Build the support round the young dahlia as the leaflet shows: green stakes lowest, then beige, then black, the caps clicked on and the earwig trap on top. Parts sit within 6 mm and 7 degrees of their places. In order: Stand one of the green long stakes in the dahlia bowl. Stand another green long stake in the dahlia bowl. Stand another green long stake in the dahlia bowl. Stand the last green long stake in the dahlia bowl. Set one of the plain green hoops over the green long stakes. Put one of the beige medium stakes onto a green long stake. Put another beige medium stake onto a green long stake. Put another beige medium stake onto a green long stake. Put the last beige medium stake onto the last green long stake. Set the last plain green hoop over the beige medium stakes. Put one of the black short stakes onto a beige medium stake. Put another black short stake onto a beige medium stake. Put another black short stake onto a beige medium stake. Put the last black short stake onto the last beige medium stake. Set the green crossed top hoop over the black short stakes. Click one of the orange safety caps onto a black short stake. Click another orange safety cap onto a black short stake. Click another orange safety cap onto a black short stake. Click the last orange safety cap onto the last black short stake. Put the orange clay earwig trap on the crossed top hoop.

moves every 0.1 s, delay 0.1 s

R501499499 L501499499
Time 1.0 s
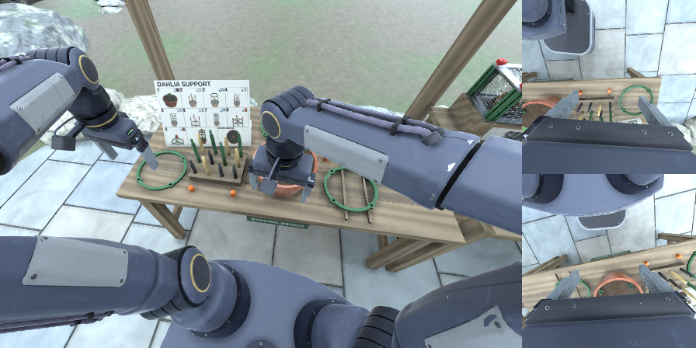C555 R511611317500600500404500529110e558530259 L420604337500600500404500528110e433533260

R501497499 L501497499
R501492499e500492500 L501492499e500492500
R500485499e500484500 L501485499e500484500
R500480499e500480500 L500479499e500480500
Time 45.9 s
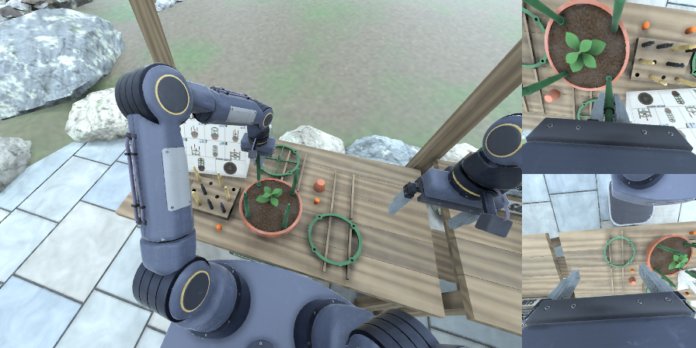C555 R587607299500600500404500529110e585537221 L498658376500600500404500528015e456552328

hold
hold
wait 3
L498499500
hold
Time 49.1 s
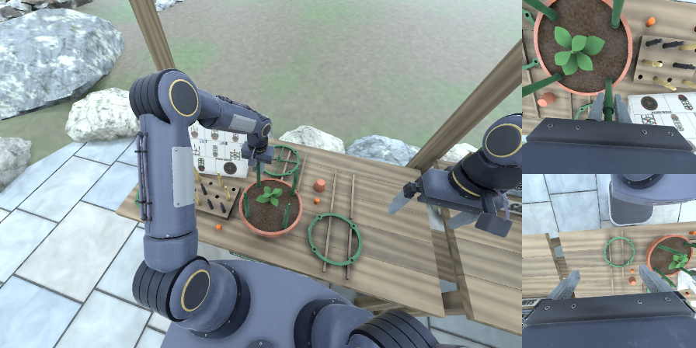C555 R587607299500600500404500529110e585537222 L498668376500600499404501528019e458557333

hold
hold
hold
hold
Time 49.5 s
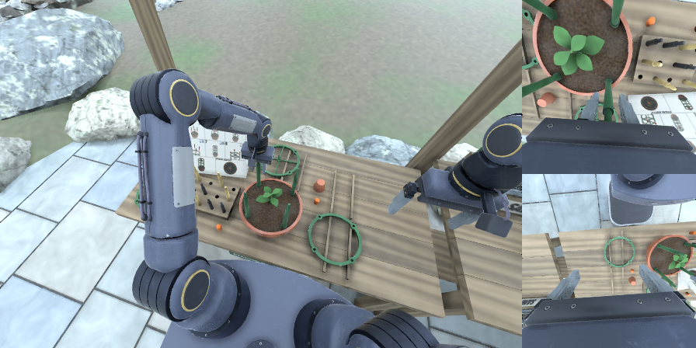C555 R587607299500600500404500529110e585537221 L498668376500600500404500528036e458557333

hold
L500485499500500500505
L500469499
L500455499
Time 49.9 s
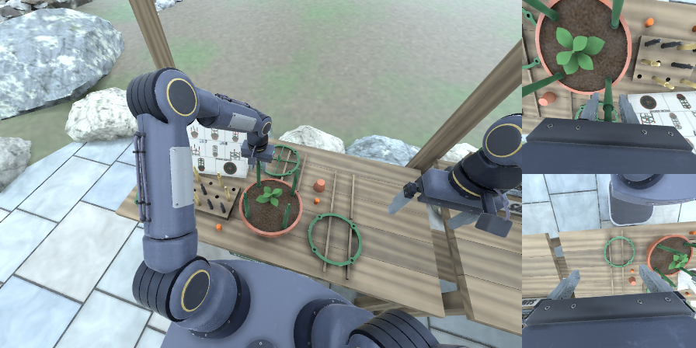C555 R587607299500600500404500529110e585537221 L498664376500600500404500528036e458556332

L497451498e487483482
L486461497500502501497
L474477497500504500500
L458496495500506500500
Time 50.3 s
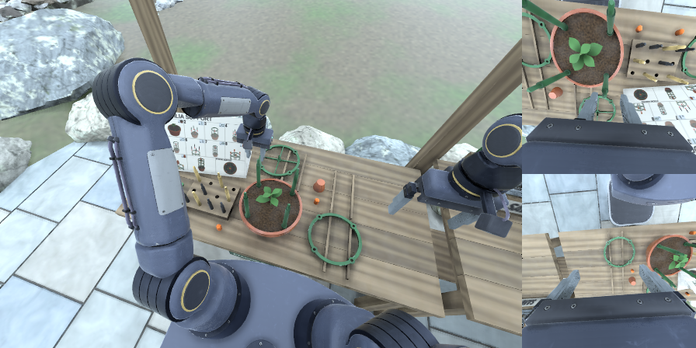C555 R587607299500600500404500529110e585537221 L496647376500600500404500529041e452548324

L446511493500508500500
L441520493500509500500
L443524493500509500500
L442526493500509500500
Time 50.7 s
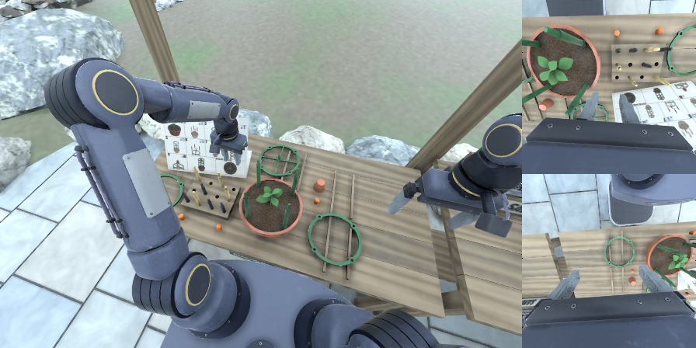C555 R587607299500600500404500529110e585537221 L471651373500600500409500542038e441546319

L444524493500508500500
L444524493500508500500
L444524493500509500500
L443525493500509501500
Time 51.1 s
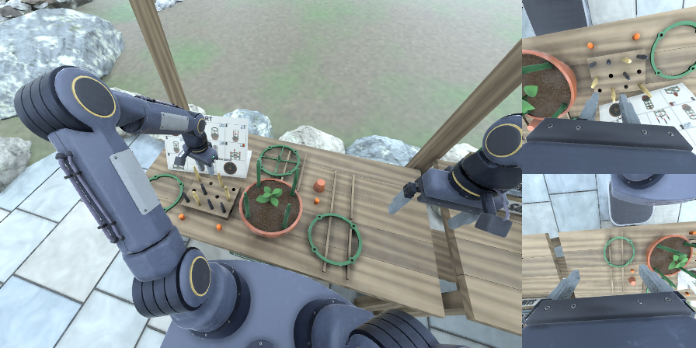C555 R587607299500600500404500529110e585537221 L449661371501600500414501552038e431549317

L443525493501508501500
L444526493501508500500
L446528493500508500500
L447532493500508500500
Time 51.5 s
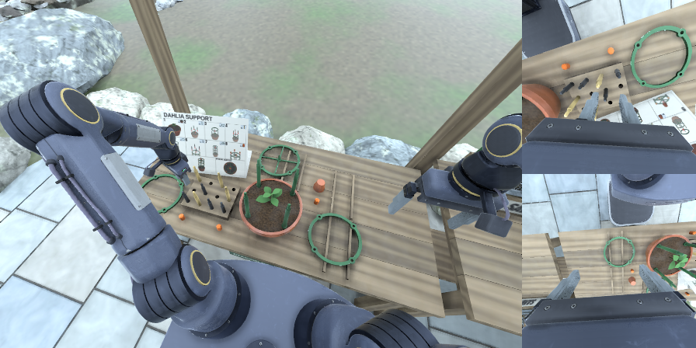C555 R587607299500600500404500529110e585537222 L421675368501600500423500564038e420555318

L451535494501508500500
L456541495501507501500e471534506
L464545495500506501500e474538508
L475546496
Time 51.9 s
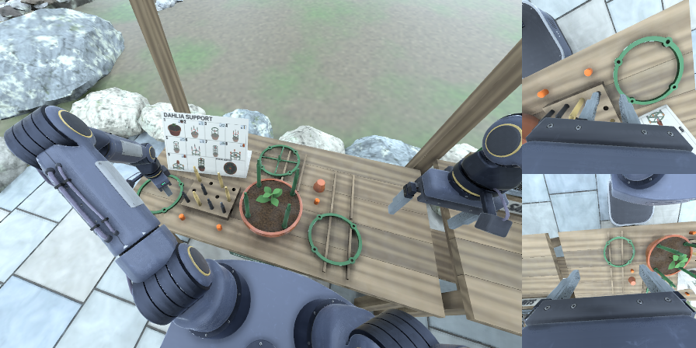C555 R587607299500600500404500529110e585537222 L400692366500600500431500572038e408567320

L488540498501502500500
L497528499
L500517499
L501507499
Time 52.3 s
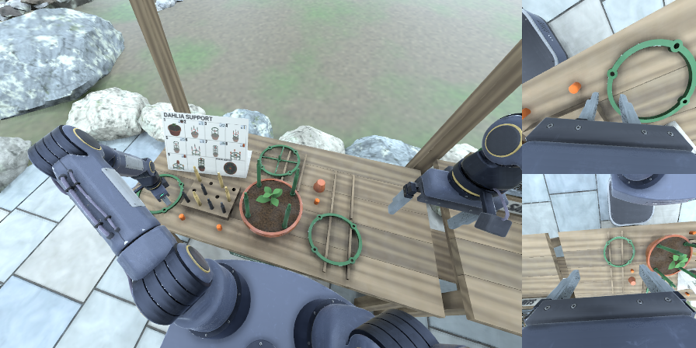C555 R587607299500600500404500529110e585537222 L395708365501600500433500574038e402582324

hold
hold
hold
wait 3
L501499499
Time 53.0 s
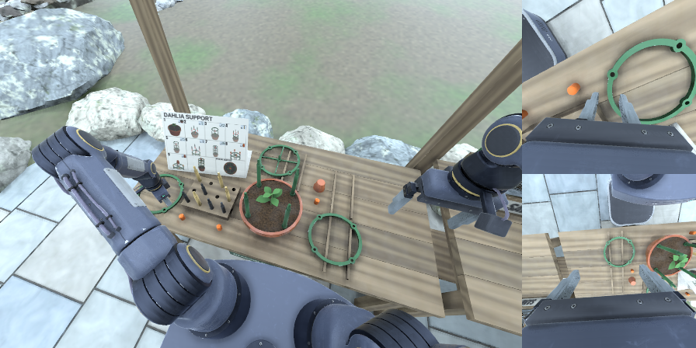C555 R587607299500600500404500529110e585537222 L395709365501600501433500574038e402583325

hold
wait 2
L501510501
L501521502499499501500
L501526501
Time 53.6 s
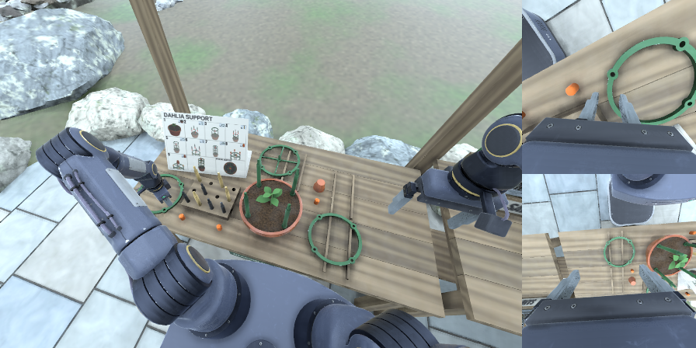C555 R587607299500600500404500529110e585537222 L396712366501600500433500574038e402585326

L500525500
L500520499
L500514499
L500507499
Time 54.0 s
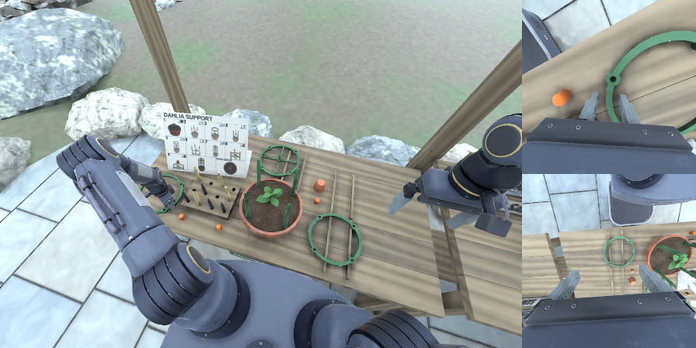C555 R587607299500600500404500529110e585537221 L396723366500600499432500573038e402594330

L500502499
hold
L501499499501500500462
hold
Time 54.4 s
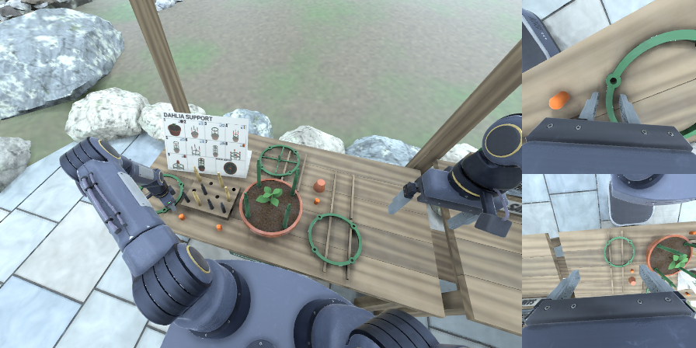C555 R587607299500600500404500529110e585537221 L396724366500600499432500573038e402596330

L500499500500500500500
hold
hold
hold
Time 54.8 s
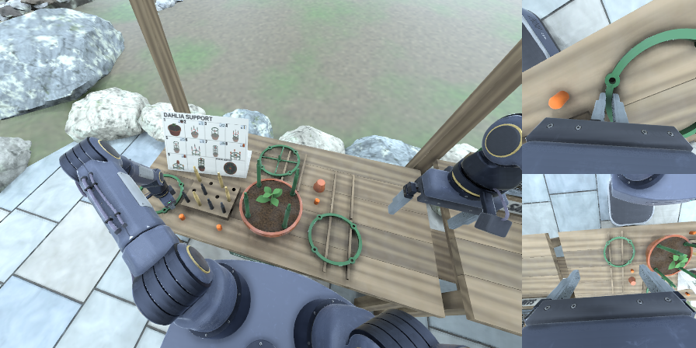C555 R587607299500600500404500529110e585537221 L396724366500600500432500574011e402596330

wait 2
L500485499
L501470498
L503455499
L507446498
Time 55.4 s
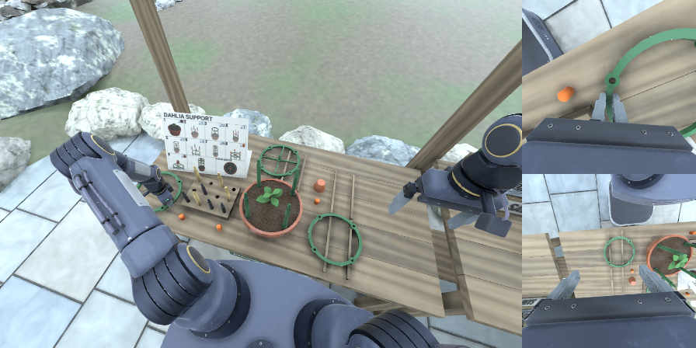C555 R587607299500600500404500529110e585537221 L396718366500600500432500573011e402591329

L513440497
L518440495
L523444494
L528446493
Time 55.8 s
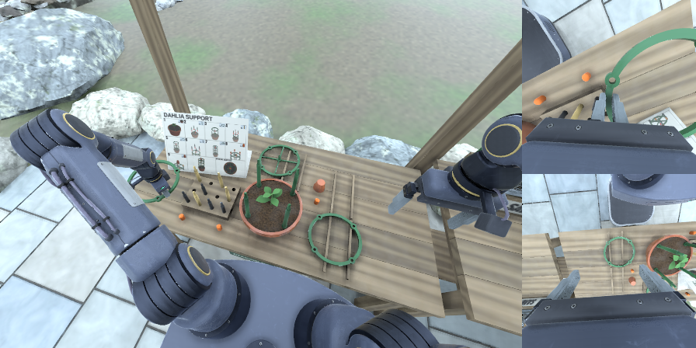C555 R587607299500600500404500529110e585537222 L402690365500600500432500573011e407570321

L534451492
L540453491
L545457489
L546463489
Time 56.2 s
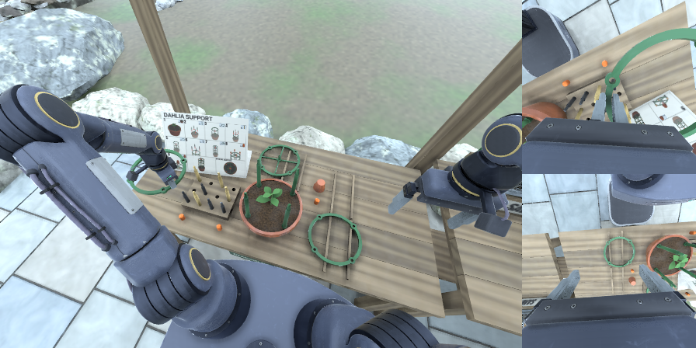C555 R587607299500600500404500529110e585537222 L418669361500600500432500573011e416552311

L549468488
L553471488
L555474487
L556477487
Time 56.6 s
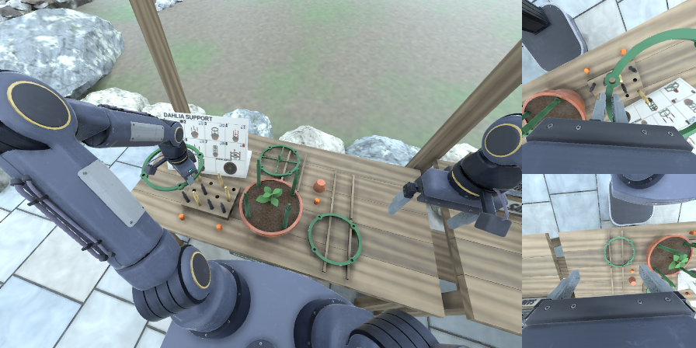C555 R587607299500600500404500529110e585537222 L440655356500600500432500573011e425543303

L556481487500499500500
L558484487
L558486486
L557486487
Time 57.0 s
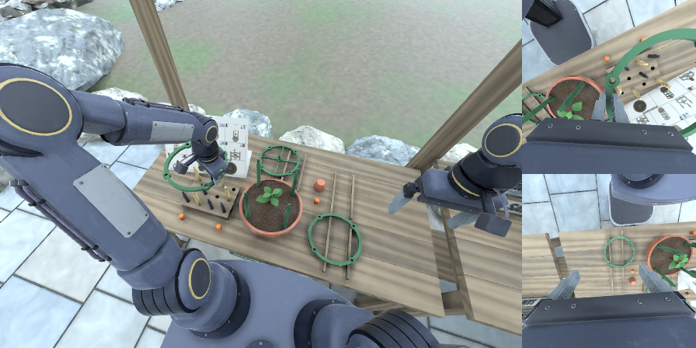C555 R587607299500600500404500529110e585537222 L462648351499600500431499573011e431539300

L558486486e513501512
L557487486
L557487487
L559486487
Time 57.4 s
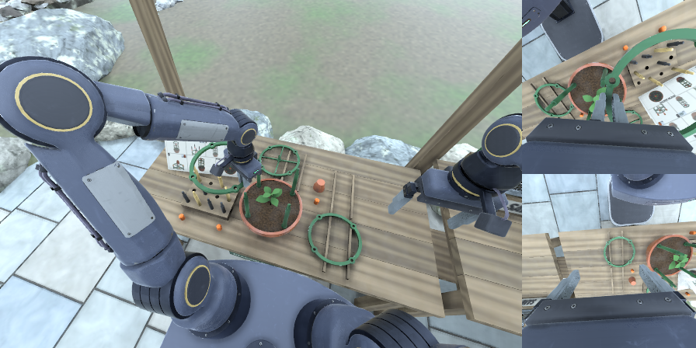C555 R587607299500600500404500529110e585537222 L490642345499600500431500573011e437539305

L559487486
L557489486
L555495487
L551503488
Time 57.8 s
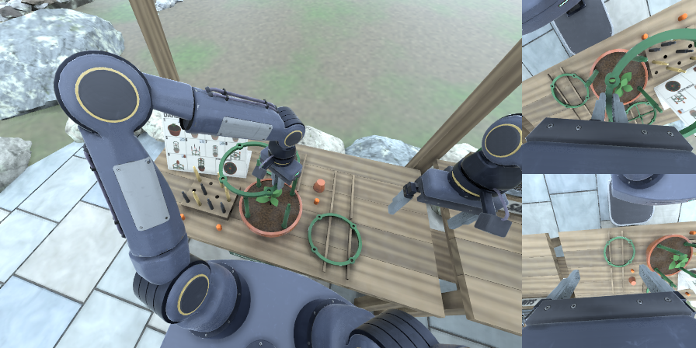C555 R587607299500600500404500529110e585537222 L513637339499600500431500573011e450541313

L536515491501499499500
L519523495
L506521498
L500516499
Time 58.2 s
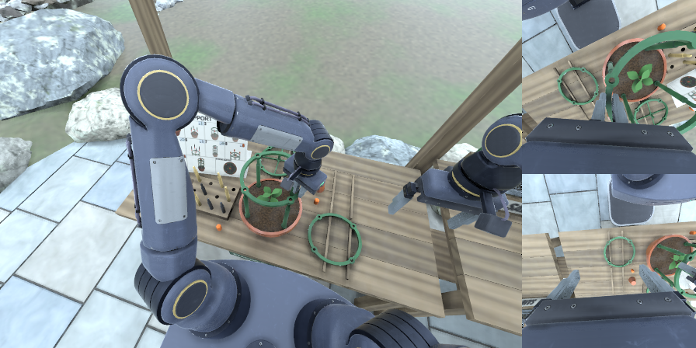C555 R587607299500600500404500529110e584537222 L529643336500600500431500572011e464545319

L498508500
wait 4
L499500499
L498500499
hold
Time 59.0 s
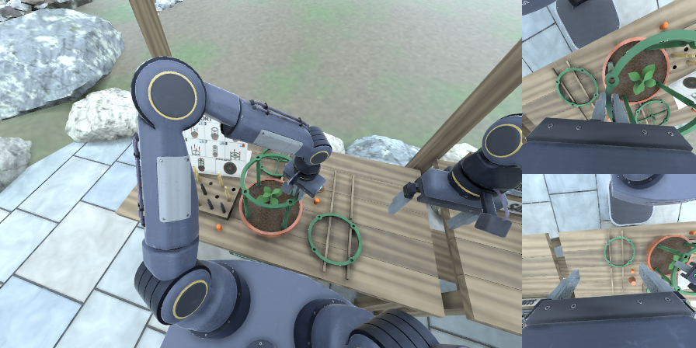C555 R587607299500600500404500529110e585537222 L530647336500600500431499572011e466546320

L499500500
hold
hold
L498499498500501501500
L498499498500502502500
